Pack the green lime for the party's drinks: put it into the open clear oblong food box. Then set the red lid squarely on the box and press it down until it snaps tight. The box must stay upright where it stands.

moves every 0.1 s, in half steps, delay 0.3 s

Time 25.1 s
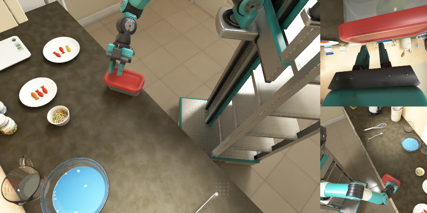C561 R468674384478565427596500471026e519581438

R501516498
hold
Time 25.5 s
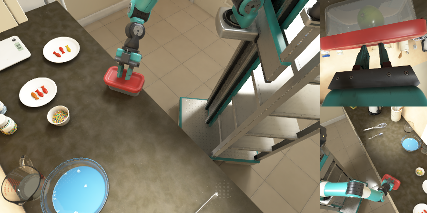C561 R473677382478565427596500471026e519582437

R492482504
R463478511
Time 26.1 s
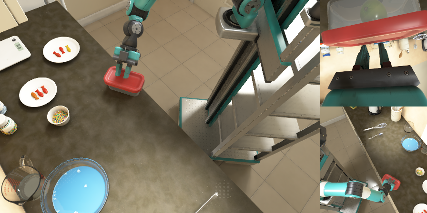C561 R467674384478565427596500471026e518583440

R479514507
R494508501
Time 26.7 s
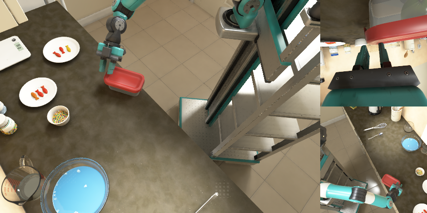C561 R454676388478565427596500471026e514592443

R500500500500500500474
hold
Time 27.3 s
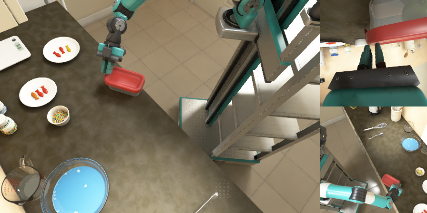C561 R454676388478565427596500471011e514592443

R500492500
R500492500
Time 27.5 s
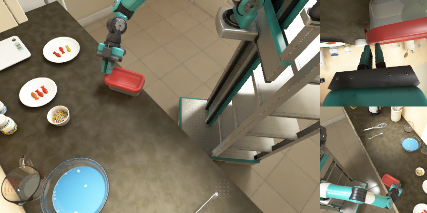C561 R454676388478565427596500471011e514592443

hold
hold
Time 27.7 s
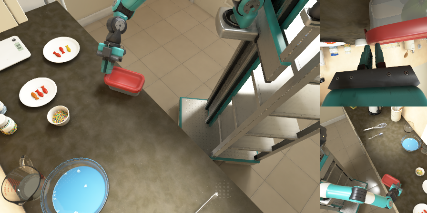C561 R454676388478565427596500471011e514592443

R500500500
R500504500
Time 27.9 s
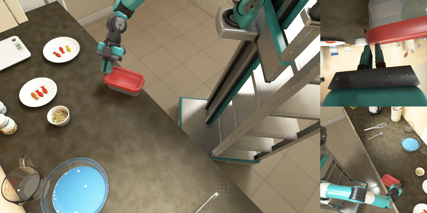C561 R454675388478565427596500471011e514591443

R501504498
R500504500500500500513
hold
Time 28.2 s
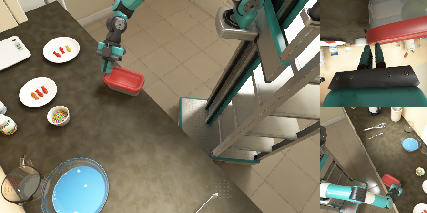C561 R454676388478565427596500471011e514592443

R500502500
hold
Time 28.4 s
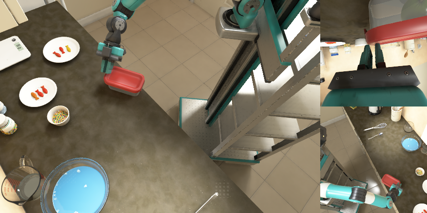C561 R454676388478565427596500471011e514592443

R500498500
R502480501
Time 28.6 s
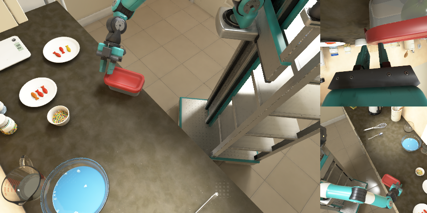C561 R454676388478565427596500471024e514592443

R502460504500500500514
R505444517
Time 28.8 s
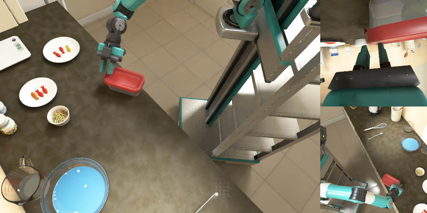C561 R454676388478565427596500471024e514592443

R509438533500500500534
R515434548
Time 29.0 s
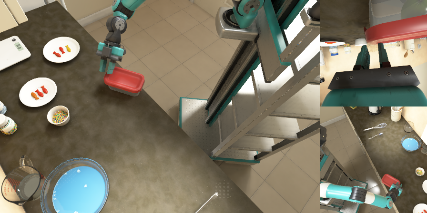C561 R454673388478565427596500471024e515589443

R516436554500500500515
R515442551
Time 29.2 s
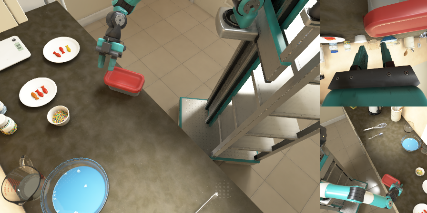C561 R455667391478565427596500471048e518583445

R515450545501500498507
R511462534
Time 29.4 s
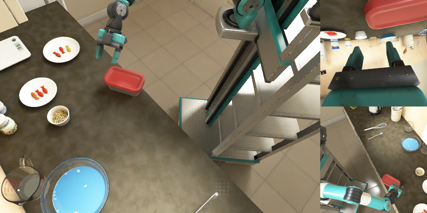C561 R456660396477565427596500470068e521577449

R507474523
R504486511
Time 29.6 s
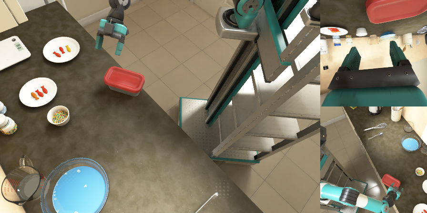C561 R458654402477565427596500470080e524572452

hold
hold
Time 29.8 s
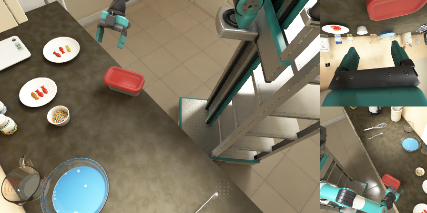C561 R459650405478565428595500470080e525570454

hold
hold
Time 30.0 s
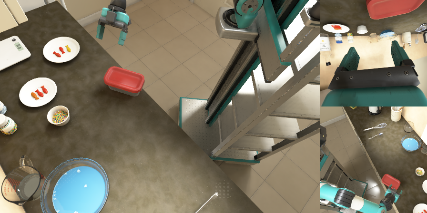C561 R460649406478565428596500470080e525569454

hold
hold
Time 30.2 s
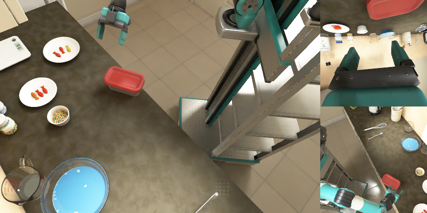C561 R460649406478565428596500470080e525569454

hold
hold
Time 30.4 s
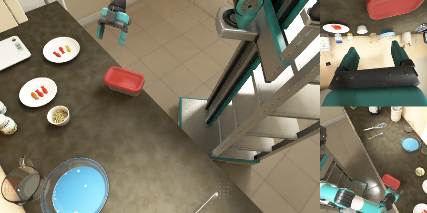C561 R460649406478565428596500470080e525570454

hold
hold
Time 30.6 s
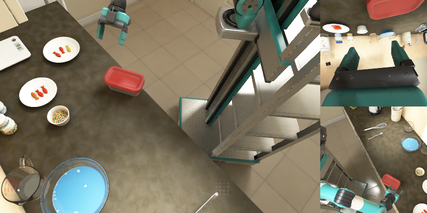C561 R459649406478565428596500470080e525570454

hold
hold
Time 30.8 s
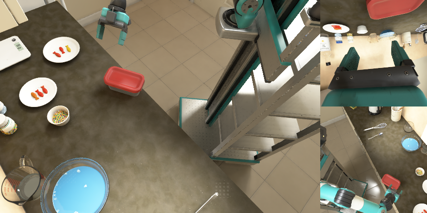C561 R459649406478565428596500470080e525570454

done
